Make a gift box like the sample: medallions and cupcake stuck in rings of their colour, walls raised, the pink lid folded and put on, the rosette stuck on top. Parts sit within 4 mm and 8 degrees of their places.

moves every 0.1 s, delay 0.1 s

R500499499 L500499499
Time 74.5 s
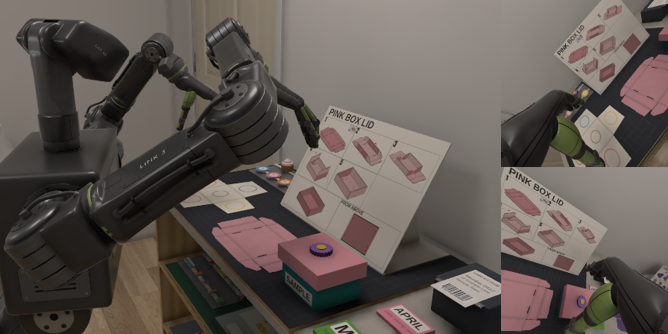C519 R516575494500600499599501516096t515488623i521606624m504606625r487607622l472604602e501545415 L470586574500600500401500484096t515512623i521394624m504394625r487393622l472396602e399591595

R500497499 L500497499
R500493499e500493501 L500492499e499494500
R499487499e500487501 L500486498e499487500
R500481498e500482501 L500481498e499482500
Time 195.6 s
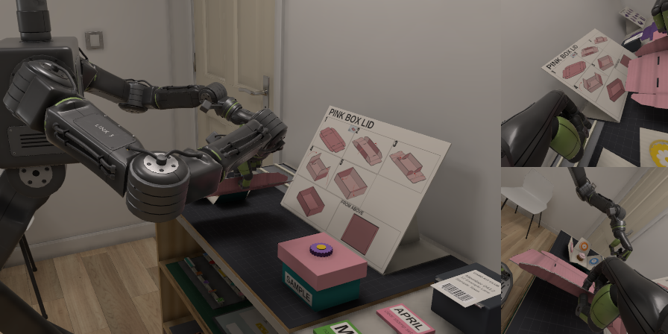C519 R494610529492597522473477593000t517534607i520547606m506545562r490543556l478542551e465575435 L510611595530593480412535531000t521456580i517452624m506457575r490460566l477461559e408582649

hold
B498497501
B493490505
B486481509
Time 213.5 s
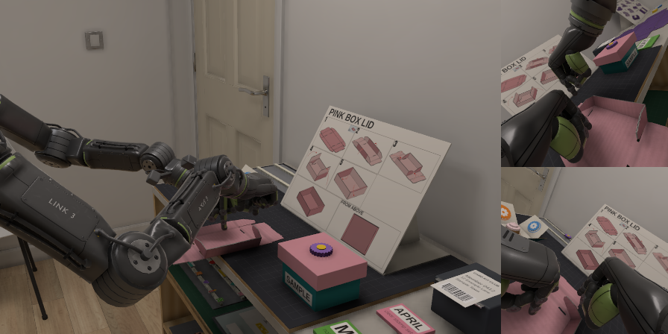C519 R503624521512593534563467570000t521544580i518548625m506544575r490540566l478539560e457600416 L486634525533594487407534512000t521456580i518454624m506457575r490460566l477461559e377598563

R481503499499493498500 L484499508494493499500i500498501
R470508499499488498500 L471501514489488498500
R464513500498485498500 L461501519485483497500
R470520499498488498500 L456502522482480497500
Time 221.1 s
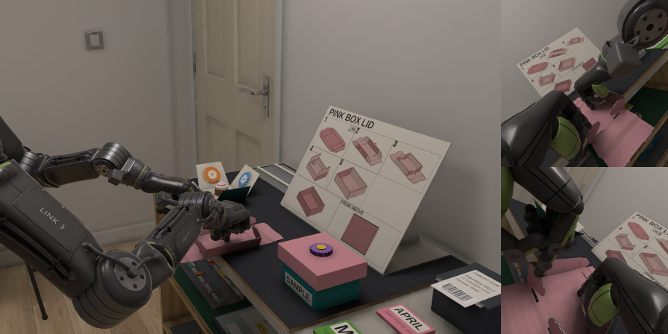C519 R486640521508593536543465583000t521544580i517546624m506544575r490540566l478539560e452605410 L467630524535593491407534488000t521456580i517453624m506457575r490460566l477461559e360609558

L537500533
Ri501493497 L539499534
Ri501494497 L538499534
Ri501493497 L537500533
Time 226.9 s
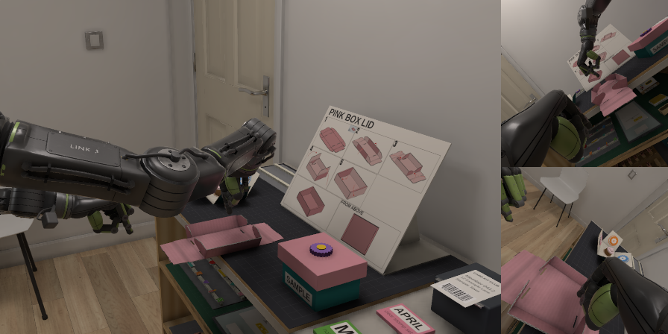C519 R488624524500600500453500588000t521544580i518544623m506544575r490540566l478539560e468574438 L432632514549583526426556462000t521456580i517452624m506457575r490460566l477461559e328620536

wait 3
R500499499
hold
R500499499
hold
hold
Ri499505502
Rt499501507i498517504m500501504r500500501
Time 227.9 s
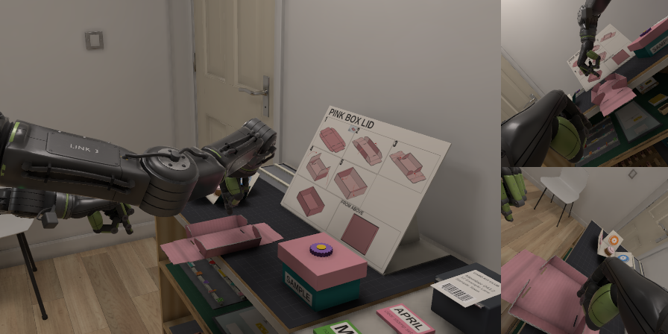C519 R488624524500600500454500589000t521544580i518544623m506544575r490540566l478539560e468574438 L432632514549583526426556462000t521456580i517452624m506457575r490460566l477461559e328620536

Rt496488531i497547504m499510522r499502515l500499506
Rt497461542i499566493m498545540r497525542l499505528
Rt496431526i504568481m498577531r497561546l495539544
Rt495432500i504545479m499576510r498587521l490580523
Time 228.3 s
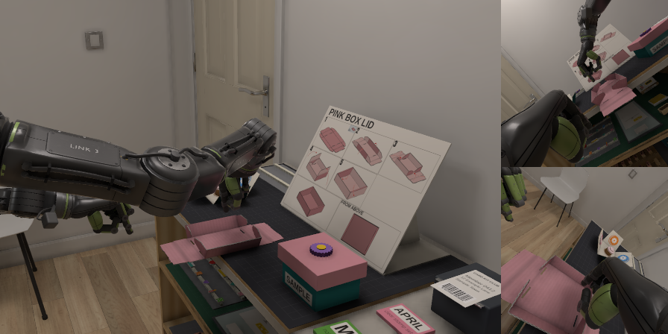C519 R488624524500600500454500589043t517524617i515597626m504566608r488549596l475538578e468574438 L432632514549583526426556462000t521456580i517452624m506457575r490460566l477461559e328620536

Rt498455486i504518488l494577500
Rt497481488i503507494l495547483
Rt501492494r501511494
Rt501497496l500506493 Li500499500
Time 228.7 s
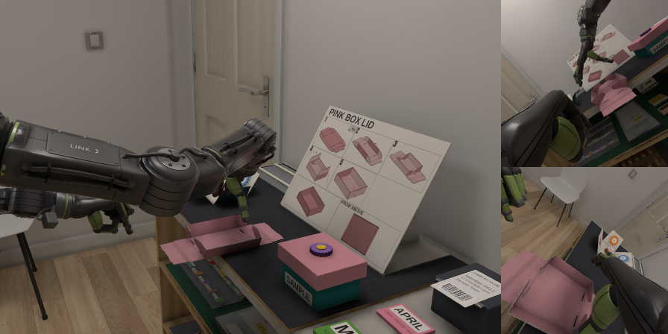C519 R488624524500600500454500589096t514466609i521628608m504629608r487628606l470620590e468574438 L432632514549583526426556462000t521456580i517452624m506457575r490460566l477461559e328620536

Rm500501500l499505494 Lt500500508i499491503m500500504
Rl499504495 Lt498509529i498473504m499495522l501500500
Rl499502497 Lt495533543i503454503m498472544
Lt495551535i506452499m499448544
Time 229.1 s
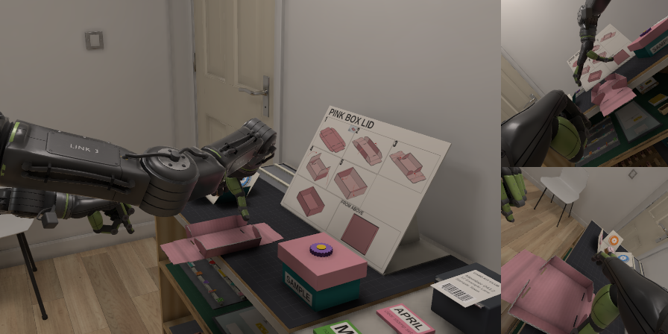C519 R488624524500600500454500589096t515464606i521630607m504631608r488631604l470623586e468574438 L432632514549583526426556462000t520458598i516439628m506456588r490460566l478461559e328620536

Lt497546516i506468497m499447527l501500500
Lt499529501i505480496m502462508
Lt500512498m502481501
Lm502492500
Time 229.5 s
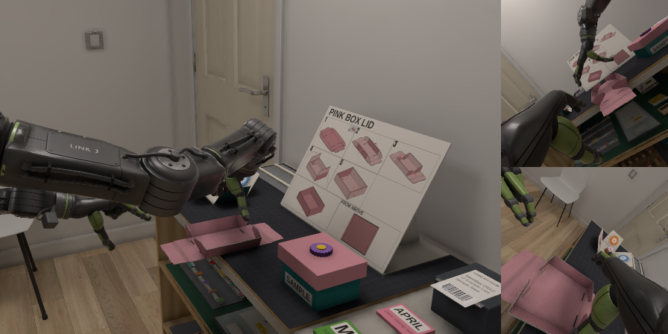C519 R488624524500600500454500589096t515464606i521630607m504631608r488631604l470623586e468574438 L432632514549583526426556462096t515509624i523398626m505399625r490460566l479461559e328620536

hold
R499500499
R499506499
R499514499
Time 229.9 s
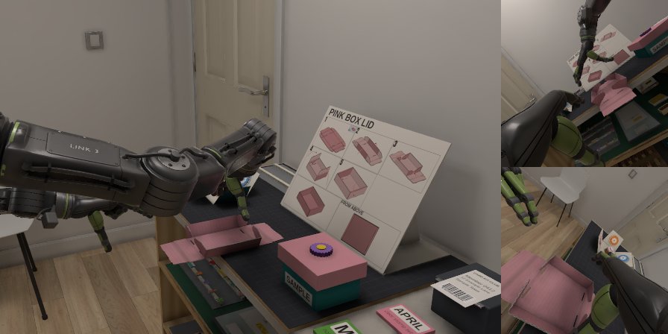C519 R488624524500600500454500589096t515464606i521630607m504631608r488631604l470623586e468575438 L432632514549583526426556462096t515512623i524394624m507394625r490460566l479461559e328620536

R499522500
R499527500
R499525499
R499519499
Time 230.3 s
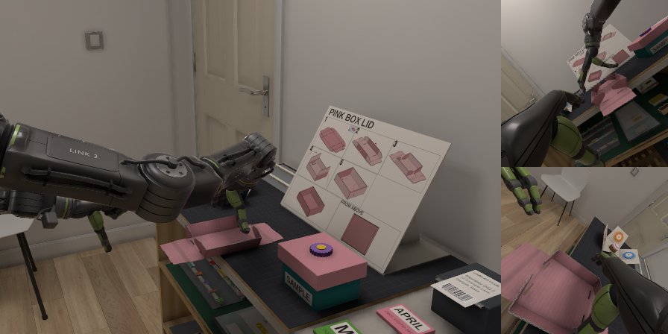C519 R488636524500600500454500589096t515464606i521630607m504631608r488631604l470623586e465579440 L432632514549583526426556462096t515512623i524394624m507394625r490460566l479461559e328620536

R500510499
hold
hold
hold
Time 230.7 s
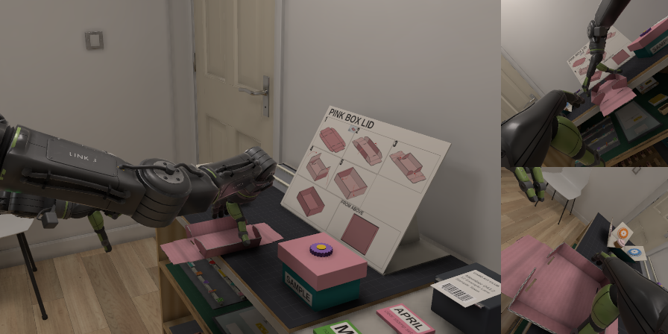C519 R488638524500600500454500589096t515464606i521630607m504631608r488631604l470623586e464580441 L432632514549583526426556462096t515512623i524394624m507394625r490460566l479461559e328620536

hold
hold
R499498499
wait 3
Rt500507507i500489509m500489509r500489509l502489510
R499500499t500512510i500488510m500488510r500488510l502488511
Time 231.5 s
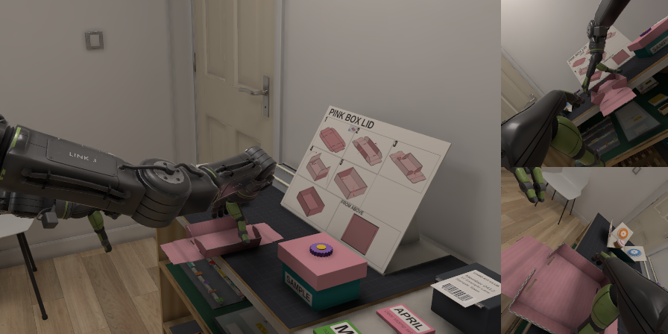C519 R488638524500600500454500589096t515465607i521628609m504629610r488629606l470620589e464580441 L432632514549583526426556462096t515512623i524394624m507394625r490460566l479461559e328620536

Ri500488510m500487510r500488510l501488510
Rt500503503i500497502m500487508r500488508l500489508
R499500499t500495495i500503497m500487507r500487508l500489507
Rm500488505r500487506
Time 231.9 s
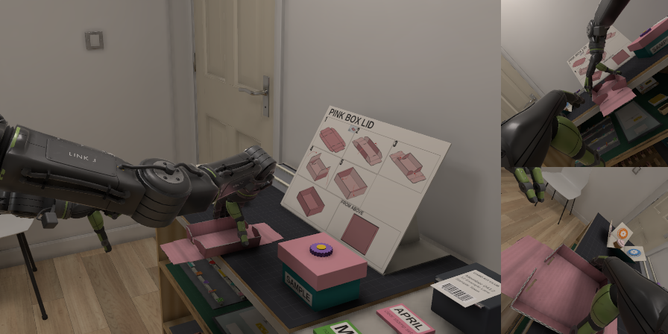C519 R488638524500600500454500589096t515470613i521619616m504614621r488616617l472604602e464580441 L431632514549583526426556462096t515512623i524394624m507394625r490460566l479461559e328620536

R500500499t500498498i500499501m500500499r500499500l500501499
Rt500505504i500494504m500503498r499500500l499509495
Rt500509507i500492505m500503499
Rt500510506i500493503m500499500
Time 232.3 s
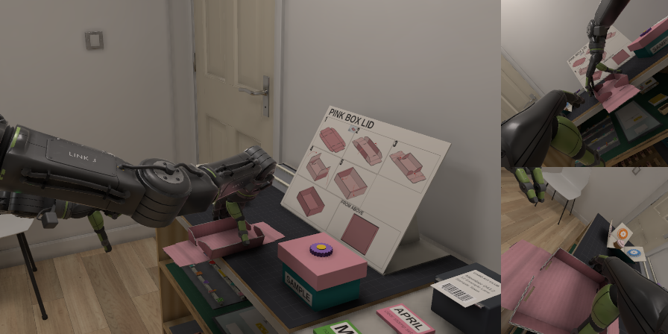C519 R488638524500600500454500589096t515468611i521617617m504611622r488612619l472605602e464580441 L432632514549583526426556462096t515512623i524394624m507394625r490460566l479461559e328620536

Rt500506504i500497501m500499500r500497501l500503498
Rt500504502i500498501m500498501l500499500
Rt500504502i500498502m500497502l500497502
Rt500505503i500497502
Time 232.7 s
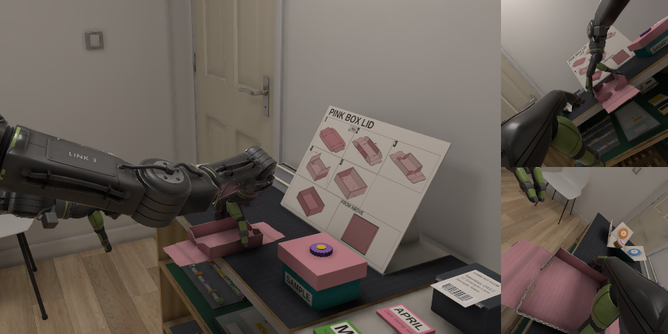C519 R489638524500600499454500589096t516474615i521613619m504609623r487610620l472606601e464580441 L432632514549583526426556462096t515512623i524394624m507394625r490460566l479461559e328620536

Rt500507503i500496502m500496501
Rt500507503i500495502m500495501r500498501l501497502
Rt500506502i500495502m500494502
Ri500496502m500494502l500497502
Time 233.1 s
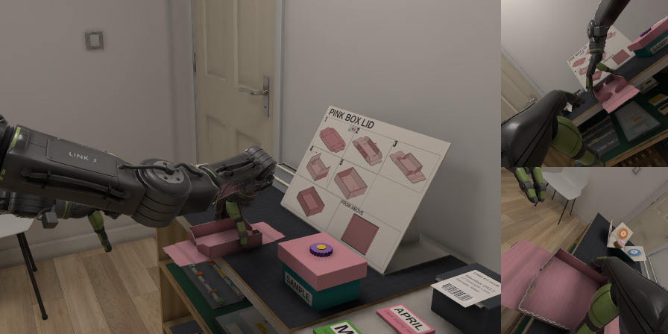C519 R488638524500600500454500589096t515482619i521608622m504606624r488609621l472604603e464580441 L432632514549583526426556462096t515512623i524394624m507394625r490460566l479461559e328620536

Rt500503501i500497502m500494501r500499500
Rt500504502i500497502m500494501l500497501
Rm500493501r500499500l500498501
Rt500505502i500496502
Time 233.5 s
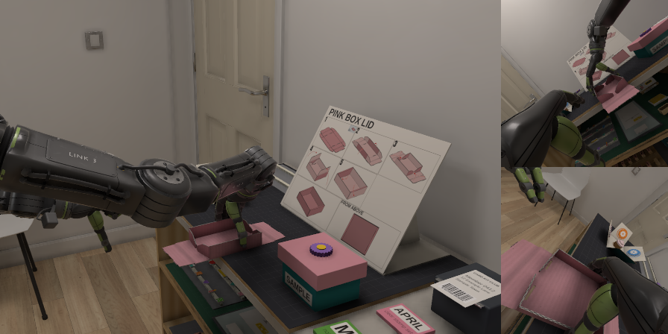C519 R488638524500600500454500589096t515482619i521607623m504605625r488607621l472602604e464580441 L431632514549583526426556462096t515512623i524394624m507394625r490460566l479461559e328620536

Ri500495502r500496501
Rl500498501
hold
L501499498t500496501i500507501m500505500
L506500494
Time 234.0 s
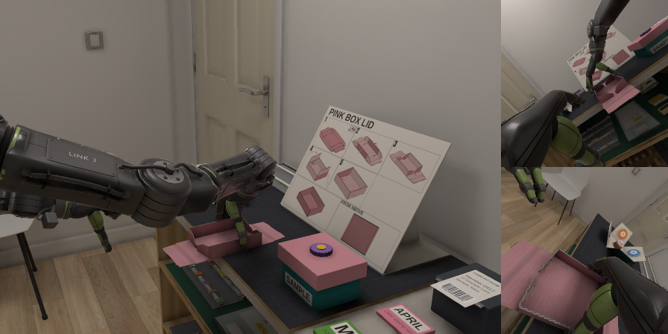C519 R488638524500600500454500589096t516482620i521607623m504605625r488606621l472601604e464580441 L432632514549583526426556462096t516511623i524396624m507395625r490460566l479461559e328621536

L512501489t499494501i500506501m500505500
L520502483t499497501m500501500
L526503478t500493501i500504501m500502500r500499499l500500499
L530504476t500499500i500501500m500501500r500499500l500501500e532509476
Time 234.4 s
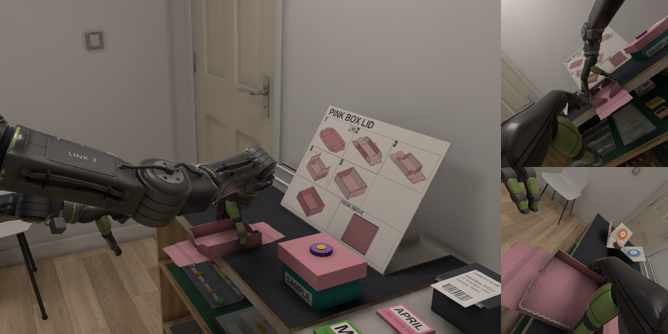C519 R488638524500600500453500589096t516482620i521607623m504605625r488606621l472601604e464580441 L440633507549583526426556462090t515505625i524402626m506399625r490460566l479461559e336625529

L530505479500499500500t500495501i500503501m500503501r500500499l500500499e532507478
L527507485500497500500t500495500m500504500r500500497l501500497e528504479
L522509492500495500500t500502500i500498500m500501500r500500501l500500501e522502483
L515508499500495499500t500504499e515501489
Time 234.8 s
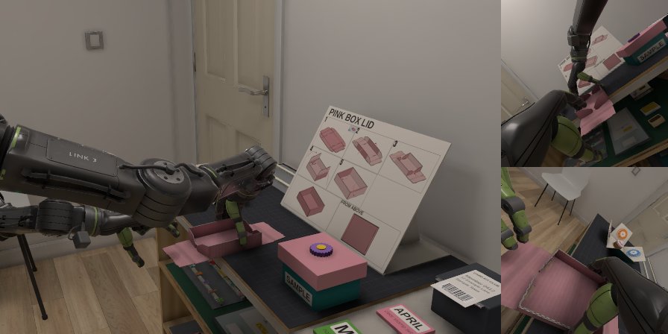C519 R488638524500600500453500589096t516482620i521607623m504605625r488606621l472601604e464580441 L452637501548583528428556459081t515500626i524404626m506403626r490460564l479461557e349627520

Rt500504501i499494502m500493500r500496501l500500501 L508505502500497499500r500500502l500500502
L503501502r500500501
hold
hold
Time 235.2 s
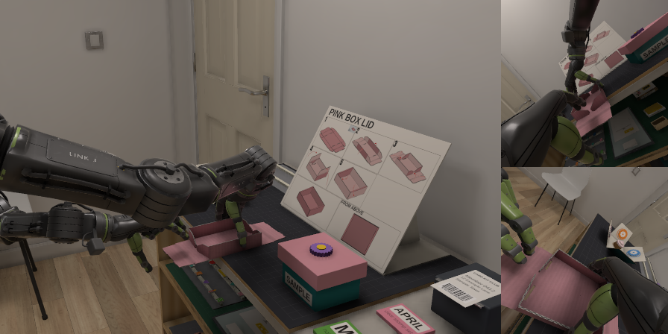C519 R488638524500600500453500588096t516482619i521606624m504604625r487605621l472601604e464580441 L455638502548583530429556457089t515505625i524402626m506401625r490460566l479461560e351627519

L499509500498500504500
L500518501496500506500
L503517502497500504500
Rt499505502i500494502l500501499 L505510503
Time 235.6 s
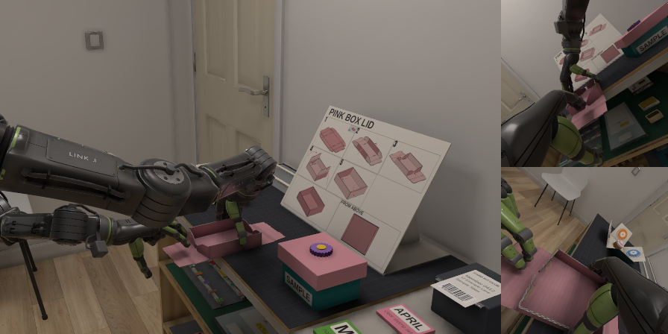C519 R488638524500600500453499588096t516482619i521606624m504604625r487605621l472601604e464580441 L455645502543587526426550455089t515505625i524401626m506401625r490460566l479461560e351627518

L508504505
L510501506
L511500506
Rt499505501l499503499 L510499506
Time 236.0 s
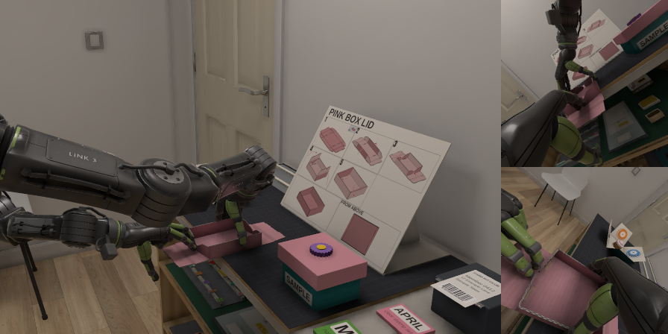C519 R488638524500600500454500589096t516482620i521606624m504604625r487605621l472600605e464580441 L459646504543586526426550455088t515505625i523403626m506402625r490460566l479461560e354627519

L506499504
hold
L497501499502500497500i501496499m500497500
Rl501498501 L492502496505500493500m500496500
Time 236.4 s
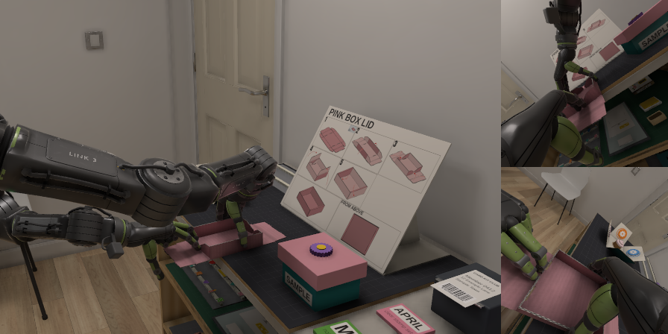C519 R489638524500600500454500589096t515482619i521607624m503604625r487605621l471603603e464580441 L460646505544585527427552456087t515505625i524403626m507403626r490460566l479461560e354626519

L487502493507500489500i500497499
L484501492508500486500i500500499m499500500e486500503
L483502490509500485500i500501500m500501500e488500503
L482503490509500486500i500501500e490500501
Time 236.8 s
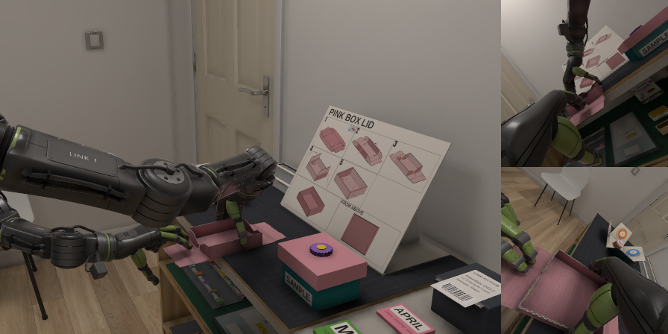C519 R489638524500600500454499589096t516482619i521606624m503604625r487605621l472601604e464580441 L455646502559571537439570463089t515505625i524401625m506401625r490460566l479461560e348627520

L480506489509500486500
L479510488509500485500
L483515490509500485500
L490520493508500485500
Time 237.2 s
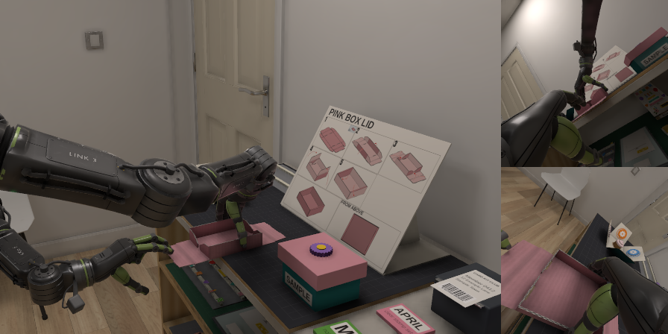C519 R489638524500600500454499589096t516482619i521606624m503604625r487605621l472601604e464580441 L447650498573551545456586474089t515505625i524402625m507401625r490460566l479461560e345627519

Ri501494502l499499501 L497523498507500486500
L502523501506500489500
L503515501504500494500
hold
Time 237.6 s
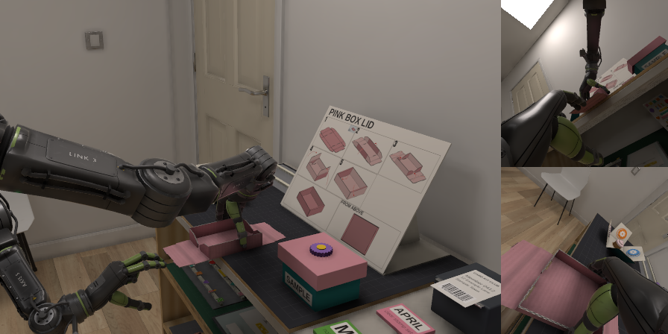C519 R489638524500600500454499589096t516482619i521606624m504604625r487605621l471601604e464580441 L448658497580534549471594483089t515505625i524402625m507401626r490460566l479461560e353627514

hold
hold
L499499500500500500500
L500499502t500495500i500507500m500505500
L508498508t500488500i500513500m500512500
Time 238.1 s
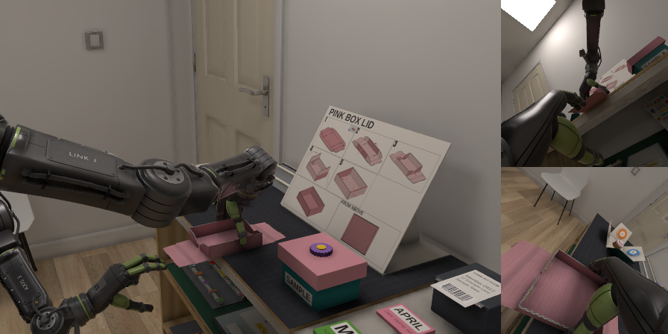C519 R489638524500600501454499589096t516482619i521606624m504604625r487605621l471601604e464580441 L448658497580534549471594483088t515505625i524402625m507401626r490460566l479461560e353627514

L516494515500501500500i500513500
L513486512499501502500t500490500i500513500m500512500
L506477505498500504500t500490500i500513500m500512500
L504472503497500506500t500490500i500512500m500512500
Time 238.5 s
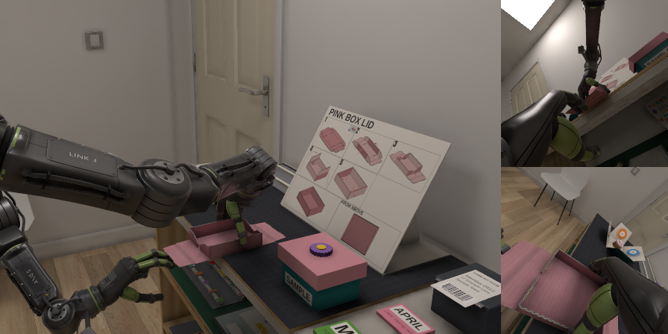C519 R489638524500600501454499589096t515482619i521606624m504604625r487605621l471601604e464580441 L452655502580536548469593482060t515492625i524418625m506417625r490460566l479461560e353627519

L507471505496500507500t500490500i500512500m500512500
L510473507495500508500t500491500i500512500m500511500
L513476508495500508500t500490500i500505500m500506501
L514479509495500509500t500489500i500505500m500504501
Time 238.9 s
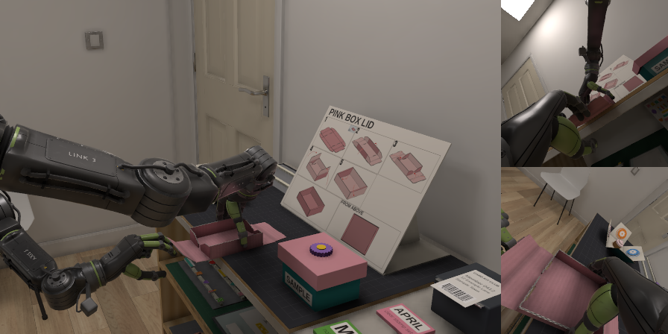C519 R489638524500600501454499589096t515482619i521606624m503604625r487605621l471601604e464580441 L456642504575548545458588476030t515479625i524434625m507433625r490460566l479461560e350626522

L515481510495500508500t500499499m500501500
L515484510495500508500t500495498i499505499m500505498r500500498l500500498
L516488510495500508500t500495498i499504499m500505499r500500497l501500497
L518492510495500509500
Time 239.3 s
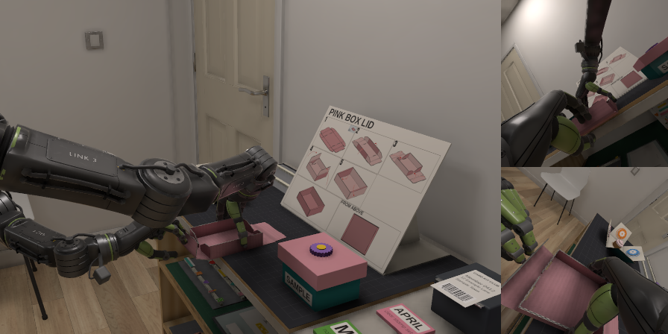C519 R489638524500600501454499589096t515482619i521606624m503604625r487605621l471601604e464580441 L463636508568561541448579469018t515472623i523441624m507438624r490460565l479461558e352626523

L518494510495500510500r500500497l501499497
L514495508493500511500r500500497e515498501
L509497506492500513500i500502500l500500498
L507498505491500515500r500500497l500500498
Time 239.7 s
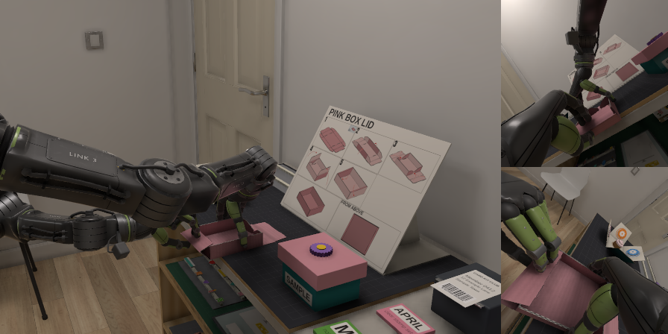C519 R489638524500600501454499589096t515482619i521606624m503604625r487605621l471601604e464580441 L468635511558573535437568463015t515471623i523440624m506440624r490460561l479460555e358625523

L506500504491500516500l500500498
Rm501494501l499498501 L506501504491499516500t501496500i500502500m500500501l500499498
L506503504491499517500r499499498e523495499
L506505505491500517500l500499499e526492507
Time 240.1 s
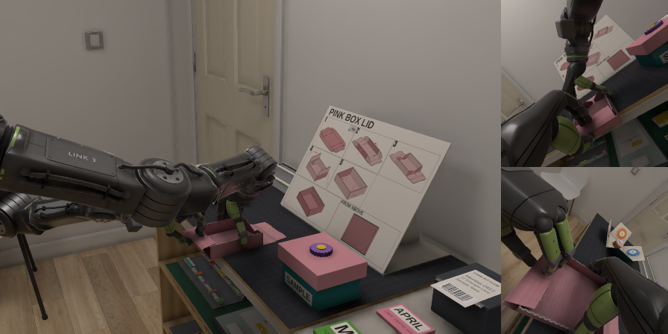C519 R489638524500600501454499589096t514482619i521606624m503604625r487605621l471600605e464580441 L470633512540588524424547454017t515474624i523444624m506442623r491460559l479460553e366624521

L506507505491500517500t501494499e528489513
L505509504491500518500t501494499i501497502m500498501r500499500e529486517
L504511504491500518500t500495499r500499501l500500502e527486513
L503513504491499519500t500496499i501494503m500498501r500500503e523489504
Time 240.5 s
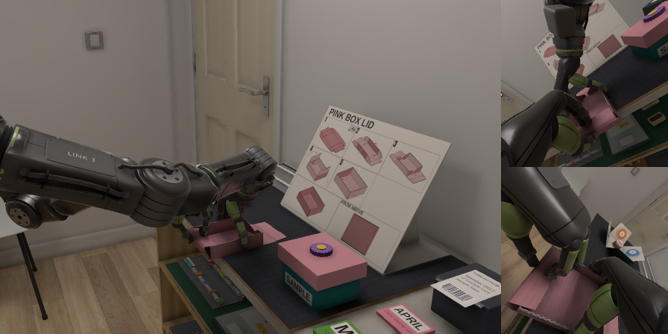C519 R489638524500600501454499589096t514481619i521606624m504603625r487605621l471599605e464580441 L472633513519598510416522450017t515477625i522447622m506441624r490459558l478459552e379618527

L502515503491499519500l501501503e521490498
L501518502491500518500r500501503l501501503e519489502
L499519501492500517500m500498501r500500503e516489507
L497518500496499512500t501494499r500500502e509494505
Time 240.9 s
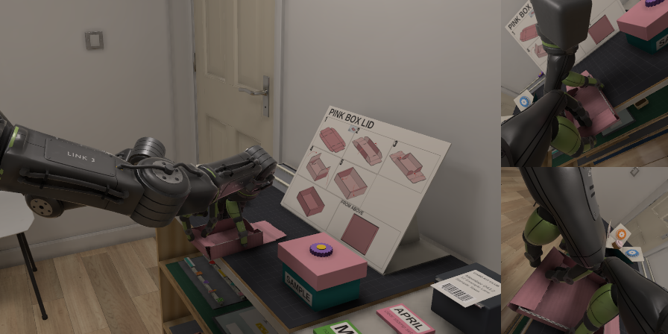C519 R489637524500600501454499589096t515481619i521606624m504603625r487605621l471600605e464580441 L474634514495600495414493450018t514479625i522451621m506441623r490459562l479460556e388613529

Lt501492499i502491504m500498502
L494518499t501490499m500499502r500500499l500500499
Lt501489498i502491504m500499501r500500498
L493518499t501490498r500500497l500500498
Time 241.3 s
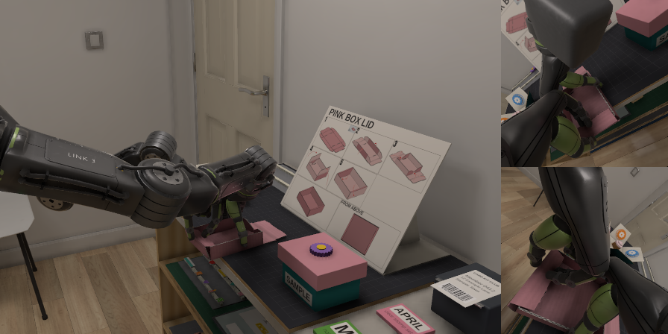C519 R489637524500600502454499589096t515481619i521606624m504603625r487604621l471600605e464580440 L474634514492600494414490449018t514479625i522451621m506442623r490459562l479460556e390612529

L488518497504499498500t501491499m500498502
L483517494508499492500t501492499i502490504r500500499
L483518494510499489500t501492499i501492504r500500501l500500501
L486518495510499488500t500496499
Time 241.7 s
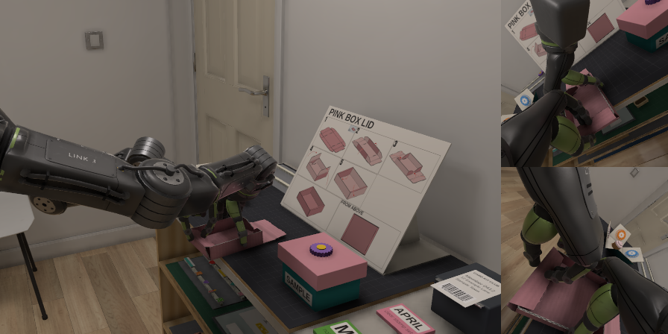C519 R489637524500600502454498589096t516481619i522605624m504603625r487604621l472601604e464580440 L472633513507600504415508448017t515473624i523445623m506437625r490459560l478460555e383616530

L489518496509499488500t500498499m500504499
L491518497509500489500t500499500i501494502m500499500r500500501l501500501
L494517498506500495500t500499500i501493501m500497500r500501505l501501504
Li501492501l501501503
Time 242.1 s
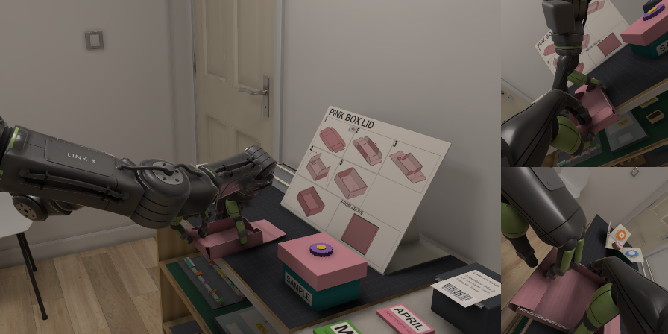C519 R489637524500600502454499589096t515481619i521606624m504603625r487604621l471601604e464580440 L470634512526595515418530451018t515471624i523439625m506436625r490459563l479461557e375619531

Ri499495501 L497515500r500501503
Li500497501r500500501l500500501
R500499500500500500500 L500499500500500500500m500502502
hold
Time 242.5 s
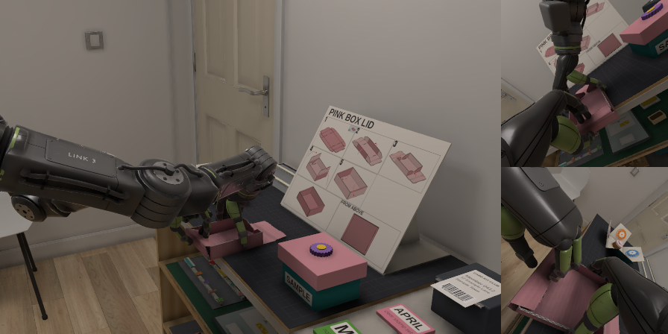C519 R489637524500600502454498589096t515481619i521604624m504603625r487604622l471600605e464580440 L470634512526595516418530451021t516471624i524433626m506436624r490460566l479461559e375619531

R499499500 Li500502500m500501503
Li500503499
Lt499499501m500499502
hold
